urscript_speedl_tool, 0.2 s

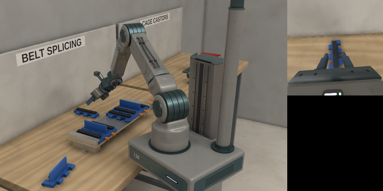R -285 714 1735, -63 71 33, 45 -1 89, 44. Base. Camera 802, 0 36 93, 100 0 0

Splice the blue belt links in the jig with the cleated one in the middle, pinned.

speedl(in_tool([-0.008, -0.007, 0.105, 0.00, 0.00, 0.00]), a=5)
rq_move(152)
set_base([0.000, 0.000, 0.00])
